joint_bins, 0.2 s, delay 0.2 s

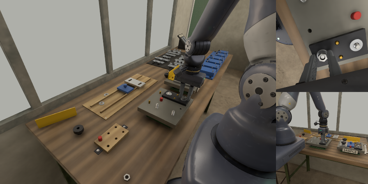R joints 43 35 119 1 26 -131, 283 -203 82, 0 1 -100, 100 -4 0, 24. Torso joints 535. Base. Camera 157 352 438, 48 -69 -54, -81 -58 2

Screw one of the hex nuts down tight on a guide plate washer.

128 128 128 128 128 128 0 128 128 128 128
